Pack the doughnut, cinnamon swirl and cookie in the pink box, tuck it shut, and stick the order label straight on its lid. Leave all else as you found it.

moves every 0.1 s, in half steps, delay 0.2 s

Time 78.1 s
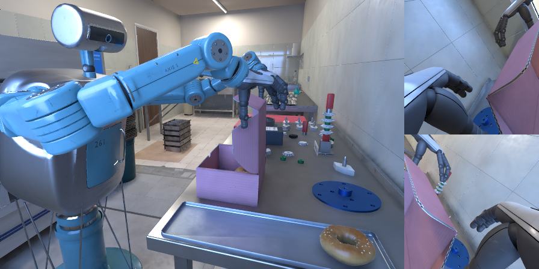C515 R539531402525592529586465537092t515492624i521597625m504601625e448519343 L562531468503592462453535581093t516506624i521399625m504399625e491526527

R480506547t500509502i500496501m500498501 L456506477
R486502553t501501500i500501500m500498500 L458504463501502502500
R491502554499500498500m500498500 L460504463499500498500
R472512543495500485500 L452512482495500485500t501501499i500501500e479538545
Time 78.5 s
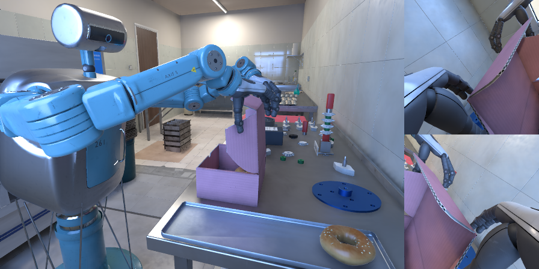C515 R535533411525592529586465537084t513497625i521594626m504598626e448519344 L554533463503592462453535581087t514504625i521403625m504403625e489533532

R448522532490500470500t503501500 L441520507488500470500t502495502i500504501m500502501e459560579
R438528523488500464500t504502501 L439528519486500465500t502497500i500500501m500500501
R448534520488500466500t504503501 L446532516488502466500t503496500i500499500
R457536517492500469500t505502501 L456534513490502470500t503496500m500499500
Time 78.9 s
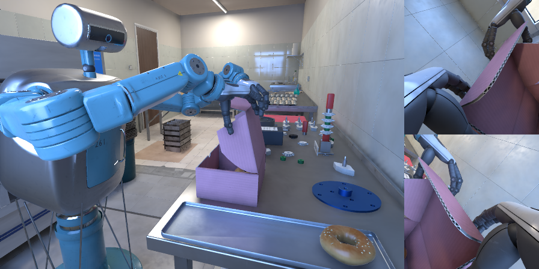C515 R527537418541588523579453540086t513496624i521597625m504597625e445522340 L543537463519588457460547579086t513505625i521405626m504404626e482543545

R458538514493500473500 L460536512489500474500t503497500
R461538511492500477500t504502500e481544487 L462540513490500478500
R465540510494500481500t504502500e484542491 L467540513494502481500t503497501
R469540508495500485500e485540494 L470538512495500485500
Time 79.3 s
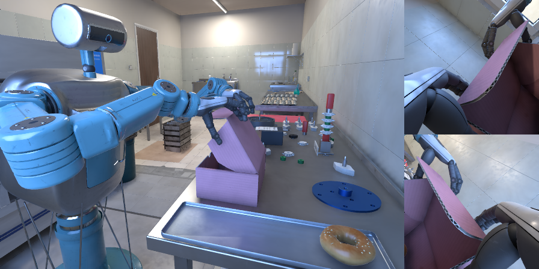C515 R519544420558580518568441543085t515497624i521597625m504597625e441531337 L535544465535580451471559575085t514503624i521403625m504403626e471552556

R475536506496500489500 L473536509496500489500t504499501
R485522505 L485522505t504499500
R494510502t503501501 L494510502
Lt504500500
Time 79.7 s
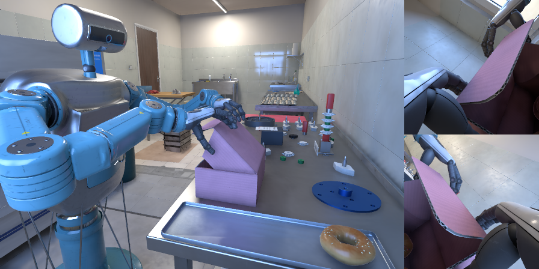C515 R514550422564575516563436545085t516497624i521597625m504597625e438538336 L530550467542575449477563574084t515502625i521403625m504403626e464556562

hold
hold
hold
R487522492501502497500t502499500i500502500m500502500 L494520513497500499500t503502501i500498500m500498500
R474538486501504496500t502498500 L486534526t503503501
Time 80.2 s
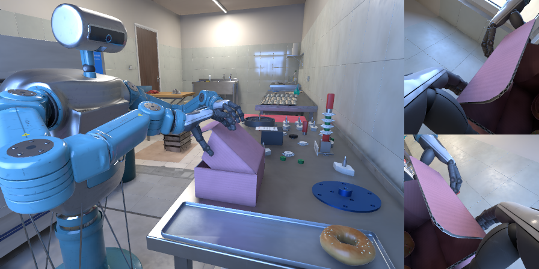C515 R514550422564575516563437545085t516497625i521597625m504597625e438538336 L530550467542575449477563574085t515503624i521403625m504403626e464556562

R479532488 L479506524499498503500t501503500
R492512494t498498500 L478462516503492508500t498501499
L473430507510482516500t497500499
Rt498500500 L469416502515472525500
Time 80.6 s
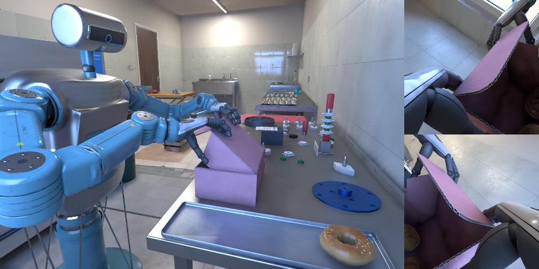C515 R510555420566574515562435544090t517495625i521600625m504599625e434543335 L526551471541576450474563573089t517505625i521401625m504401626e460554567

L474420492517462532500t499500500
Ri500498501 L480436477519458538500
Ri501497501 L479462450518458536500
L476488430518462534500
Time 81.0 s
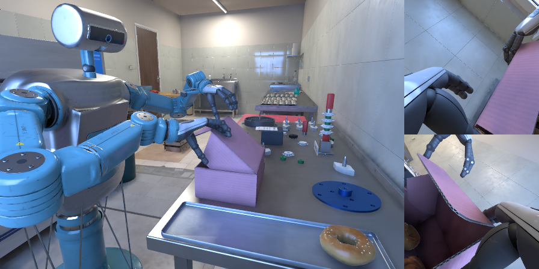C515 R510555420566574515563435544090t516495625i521601625m504599625e434543335 L520536470534589469445546570090t515506624i521401625m504401626e472545559

L474508418516466528500
Ri500497501 L474518418514472523500
L478520427510478518500
L483518443509482514500
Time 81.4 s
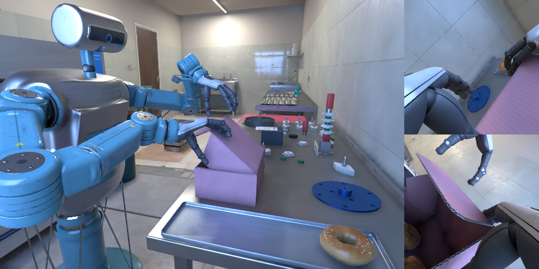C515 R510555420566574515563435544089t516495625i522600625m504599625e434543335 L514536455520597486421524557089t515505624i521401625m504401626e488537536

L491512467505490509500
hold
hold
L500500500
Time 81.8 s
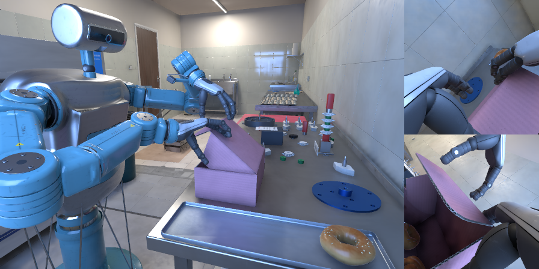C515 R510555420566574515563435544089t516495625i522599626m504599625e434543334 L512538448514599491415516551089t515505624i521401625m504401626e491535525

Ri499497500
L502512499t500495500i500505500m500505500
L506530500499500498500t500489500i500511500m500510500
L506540500499502496500t500489500i500511500m500511500
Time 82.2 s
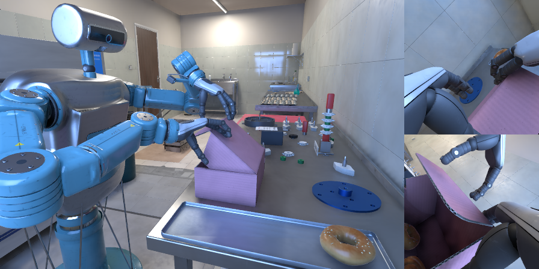C515 R510555420566574515563435544088t516495625i521598625m504599625e434543334 L512539448514599491416516551087t515504625i521403626m504402626e490536525

Ri500499501 L506534498496502495500t500496500i500502500m500501499
L506530498496500493500t500482499i500511500m500506499
L504532499492500490500t501467495i499521498m500511498
R501494497i501499500 L504536499491500486500t503458491i499528496m500516498
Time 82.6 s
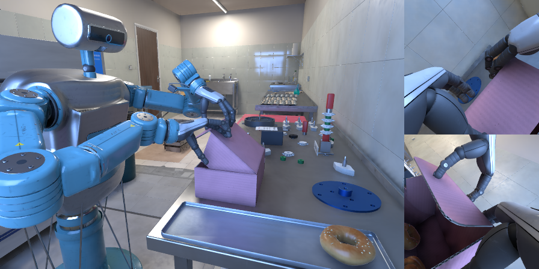C515 R510555420566574515563435544089t516495625i520598626m504599625e434543334 L513546447517598489417520551067t515493625i521412626m504410625e489541528

R501480491i501500500 L506536500490500484500t500509500i500495500m500499501
R498466482i500502499 L512536498494500487500t499523501i500488500e487524523
R497454472i500502499 L518538496496500495500t499529501i501484500
R494448456 L511536496496500495500t499519499i501490499m500497500
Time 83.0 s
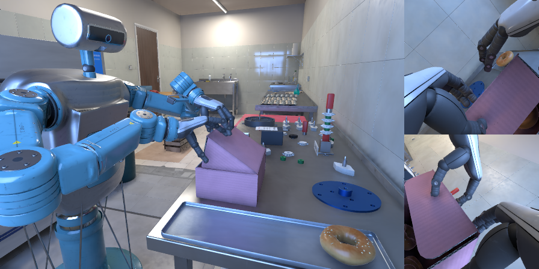C515 R510552418566574515562435544088t516495625i521598626m504599625e433540333 L515553447527595483419532550052t516484624i521418625m504417625e486548533

R489448442 L496536501495500491500t499511499
R486454441e446454465 L487534504494500489500t499500501i500502501m500501500
R488462447 L487534506496498493500t500487501i499508501m500502500
R492474463 L493526504t500485501
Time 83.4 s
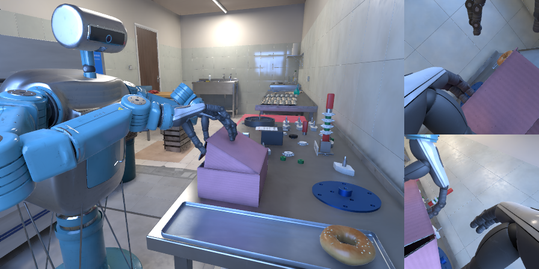C515 R508541407566574515562435544089t516495625i521599625m504599625e425531326 L515559447532593480421538549078t515504623i522409625m504413625e483553536

R496488482 L496514501500500500500m500503500
L500506500t500493501i500505500m500504500
Li500506500
Lt500495500
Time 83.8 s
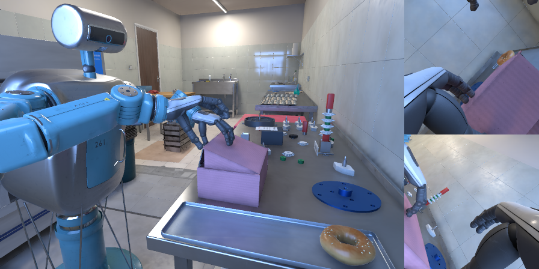C515 R507538402566574515562435544089t516495625i521599625m504599625e420528324 L514562447534592479422540548067t515495625i521413625m504413625e481555537

Li500505500
hold
R502502499
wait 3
Rt504503501i500503500
Rt531521500i501511497m500509500
Rt554549488i503529486m500525496
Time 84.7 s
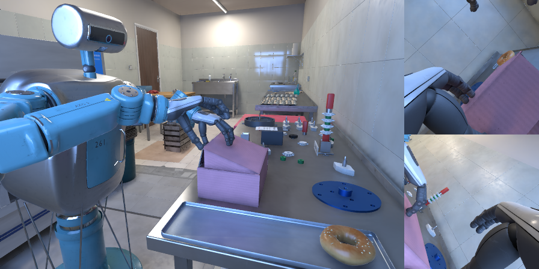C515 R507538402566574515562435544089t516495625i521600625m504599625e420528324 L514562447534592479422540548067t516495624i521413625m504413625e481555537

Rt553574468i505537476m500539488
Rt520583454m500542479
Rt488566460
Ri501506493m500515488
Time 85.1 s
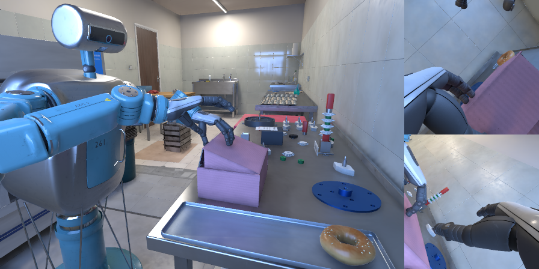C515 R507538402566574515562435544056t579566598i525636605m504638615e420528324 L514562447534592479422540548067t516495624i521413625m504413625e481555537

Rt488513492i501504495
Rt492505498m500503497
R508502506505500509500m500501499 L501502502
R517504513512502523500 L501498502
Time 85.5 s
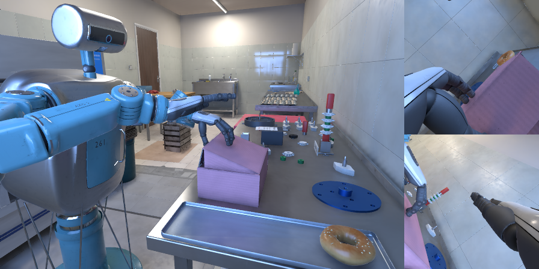C515 R507538402566574515562435544031t559602575i527642597m504653603e420528324 L514562447534592479422540548067t516495624i521413625m504413625e481555537

R529508524521502537500t501500500 L501492502
R539510529527500548500t501500500 L501486502500500500500t499494500i500506500m500505500
R544512531531500553500 L502484499t499493500
R543512534531502555500 L502484499
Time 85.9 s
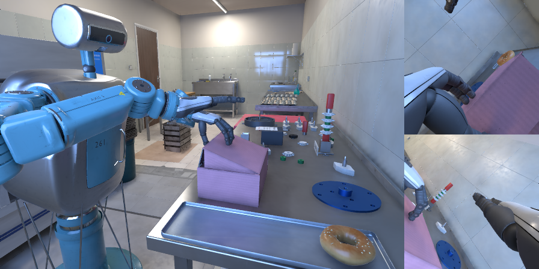C515 R512540407547585525577447535030t557603575i527643597m504654602e428525328 L514561447534592479422540548062t516493624i521416625m504416625e482554537

R543514534532502557500t498501500e558484542 L501484502t499493500i500504500m500503500
R543516534532500557500e558490546 L501484502500502500500t500495500
R543516534531500555500 L501486502
R544518536531502555500t501500500 L502486499t499498500i500502500
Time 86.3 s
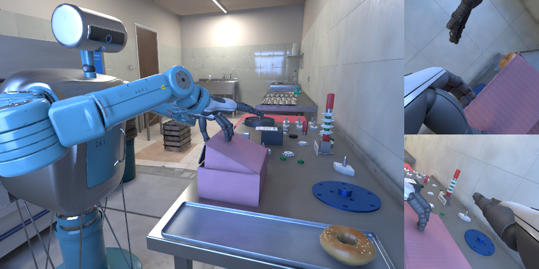C515 R520543415511589545593476526029t556604575i527643597m504654602e441522337 L514557447534592479422540548057t516490624i521418626m504419626e482552537

R544522536534502556500 L502486499i500501500
R543528534534502556500 L500484500499500498500t499499500
R539544527527502548500t499500500 L501484502
R528564520520502533500t498501500 L501484502
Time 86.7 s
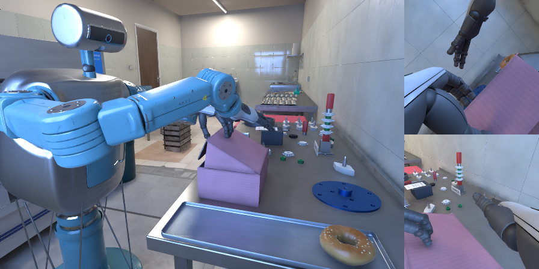C515 R527547423477573564597510524030t557603574i527643597m504654602e453526350 L514554448534592479422540548056t515490624i521419626m504420626e483551536

R516576511511502520500 L500484500500502500500t500503500i500494500m500494500
R508576504505502509500t500501500 L499486498
R503550501t500500499 L502492499t500503500
Rt501500500 Li500499500
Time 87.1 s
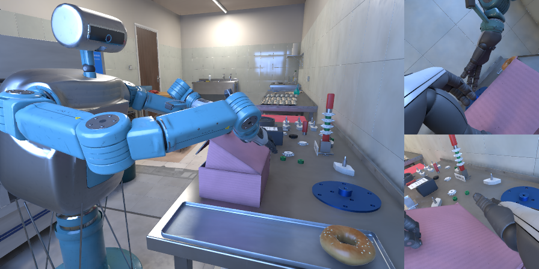C515 R531561426465561571594524525029t556604574i527643597m504654602e458535359 L514551448534592479423540549062t515493624i521415626m504416626e484549536

L500500500
R500500500500500500500 L500500500
R500520500 L500496500
R500546500 L501490502t499499500
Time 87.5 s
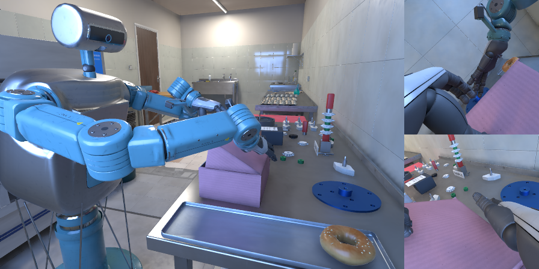C515 R531563426466561571594524525030t557604574i527643597m504654602e457536359 L514551448534591478423540549065t515494624i521414626m504414625e484549536

R500544500 Lt499498500
R500520500499500498500t498501500 L501496502
hold
Lt500498500
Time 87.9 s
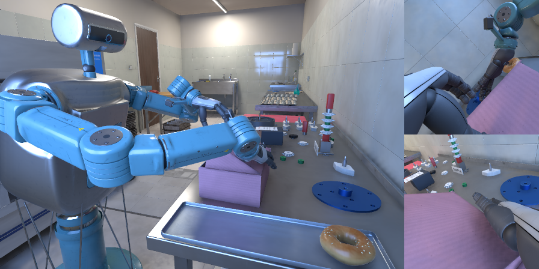C515 R531570427466561571594524525030t557604574i527643597m504654602e457540359 L514549448534592478423540549065t515494624i521414626m504414625e484548536

Rt500500501
R500500500t501499500
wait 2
R497498499t498501500
hold
R500500500t498501500 Lt500498500
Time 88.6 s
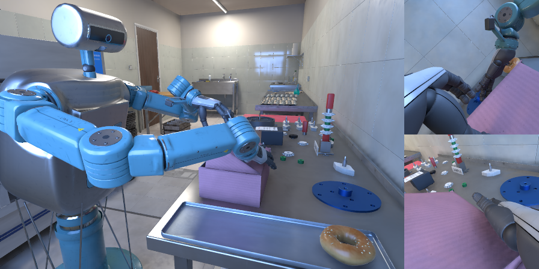C515 R530570426466562571594523525030t557603574i527643597m504654602e457540359 L514549448534592479423540549064t515493624i521414626m504414625e484548536

Rt501500500
Rt501500500
R501500504 L504502499501500502500
R503502516498500501500 L509506495509500514500
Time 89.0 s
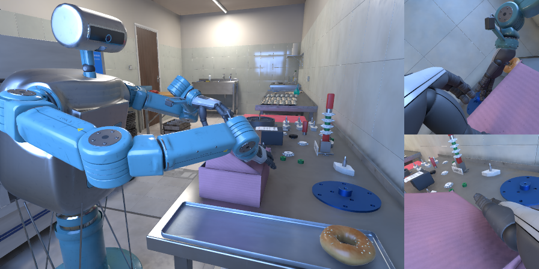C515 R530570426466562571594523525029t556604574i527643597m504654602e457540359 L514549448534592479423540549064t515493624i521414626m504414625e484548536

R505502528498502501500t501499500 L516508492514502523500
R506502532t501500500 L520506491515502525500
R503500527t499500500 L520504491513500521500
R501500516 L522504490512500517500
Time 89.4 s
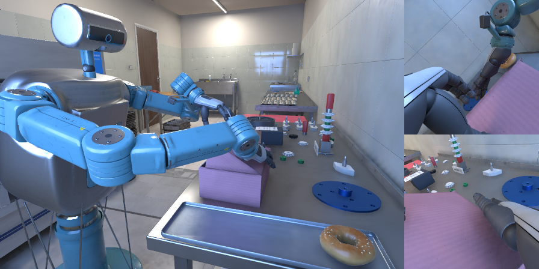C515 R531571430466562571594524524030t556604574i527643597m504654602e458540361 L516550447524596485419528552064t515493624i521414626m504414625e487545532

R499500504i500499501 L522508490509500514500
Rm500500499 L520510491505500509500
L517510494504500505500
Rt501500500i500499502 L516512492503500503500t500496500
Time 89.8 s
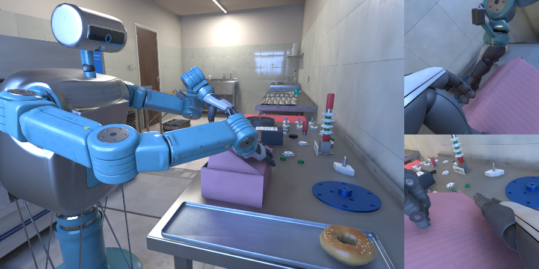C515 R531570433467562571594524524030t555604574i527643597m504654602e459540362 L520552446512599492417514553065t515494624i521414626m504414625e489542526

Rm501500500 L515512493503500503500
Ri500499502m500500501 L509508497t500495500
hold
Ri500499501 Lt500495500
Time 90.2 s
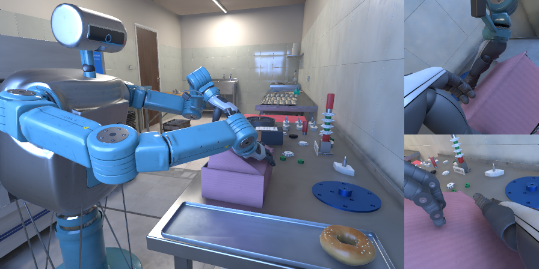C515 R531570433467562571594524524030t556604574i527644596m505654601e459540362 L523554445508600495416510554066t515495624i521414626m504414625e489542525

L502502499t500495500
Rm500500499 Lt500494500
hold
Rm500499501
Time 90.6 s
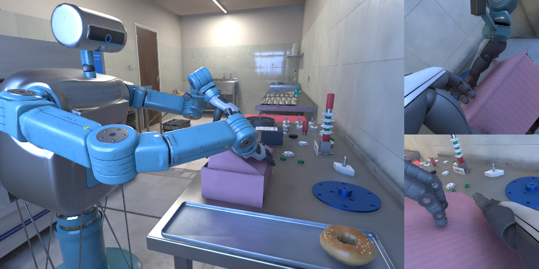C515 R531570433467562571594523524030t556604574i527644597m504654601e459540362 L523554445508600495416510554065t515494624i521414626m504414625e489542525

hold
Ri499499502 L504502499
R498500501 L508504497498502501500
Ri499499501 L509506497
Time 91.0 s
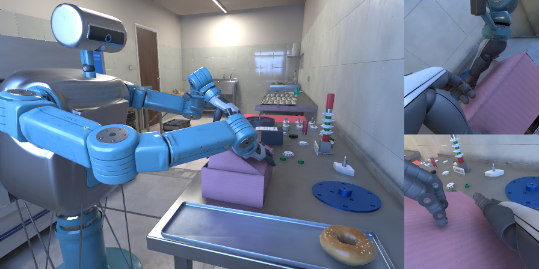C515 R531570433467562571594524524030t556604574i527644596m504654601e459540362 L523554445508600495416510554064t515493624i521414626m504414625e489542525

R497502503i500496504 L511508496501502502500t499494501
Ri500495505 L509508497
Ri500499501
Ri500500499 L503502501500500500500
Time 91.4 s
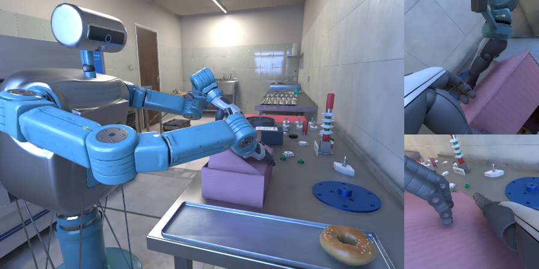C515 R531570433467562571595523523029t556604574i526643598m504654602e458540362 L524555444507600495417508555065t515494625i521414626m504414625e489542524

Lt499493500
Ri500500499
Ri500500498 L502504499
Ri500500498 L501512502496500495500
Ri500499498 L495520504494500489500
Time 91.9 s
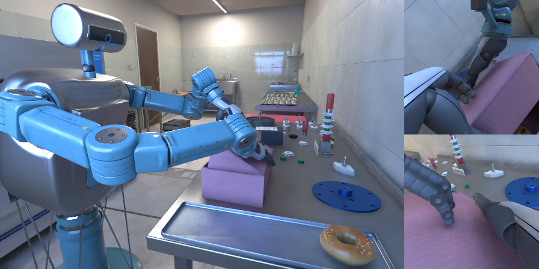C515 R531570433468562571595523523029t556604574i526643598m504654602e458540362 L524555444506600495417508555064t516493625i521414626m504414626e489542524

Ri500500497 L492524507490498484500
L488526508488500483500
R498502501i500499498 L486528509487500481500
Ri500500498m500498502 L487526506488500483500
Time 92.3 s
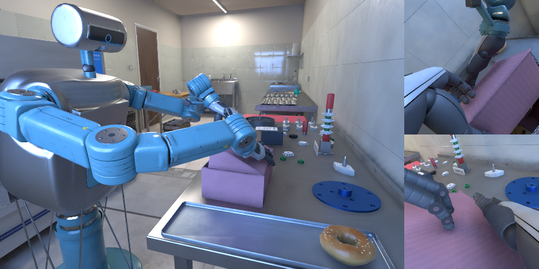C515 R531570433467562571594523523030t556604574i527643595m504654601e458540362 L523559445515598490418519554063t515492625i521413626m504414626e487547529

Ri500500501 L493516504494500489500t499495500
Ri500501502m500498503 L496508501t498495499
Ri500500503 L500504500499500498500t498496499
Ri500498504
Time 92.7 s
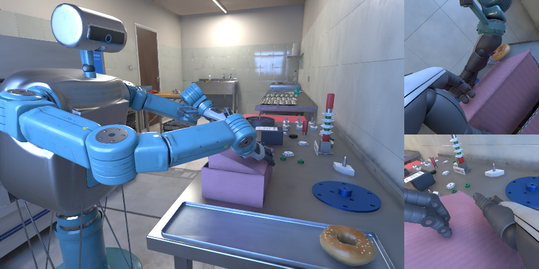C515 R531570433467562571594523524030t556604574i527644595m504654601e458540362 L521562445523596485420528553063t515491625i521413626m504413626e484552533

Ri500499501m500496504
Ri500499502 Lt499497500
R502488499 L495508504501500504500t499502500i500497499m500496499
R507470496i500500501 L487518506505500509500t499503500m500495499
R501448483496498501500m500498502 L487524506511502515500t499503501i500497500m501495500e506490498
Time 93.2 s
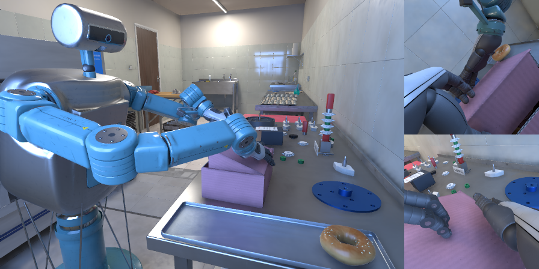C515 R531570433467562571594523524029t556604574i527644596m505653602e459539362 L521562445524596485420528552064t515492624i521413626m504413625e484552533

R489436468492498501500m500501499e495454474 L491526505514502523500t499502500
R468434454485496499500m500502498e480446452 L494522502515500525500
R445442445478496497500 L497520499514500523500t501502500m500501500
R433450440476496498500 L499520498512500517500t501501500i500501500m500502500
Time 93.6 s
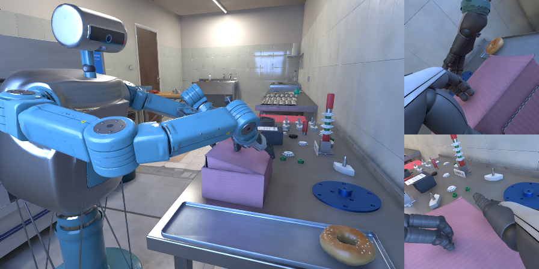C515 R530559428466565568594525524029t556604574i527643597m504652603e457531357 L519566447512599492417515554074t514496624i521408625m505407625e485550531

R431452439476494498500 L499518498508500510500m500503500
R431452439474494498500 L500514500m500504501
R431450439473494496500 Lm500504501
R437456445476494498500 Lm500504501
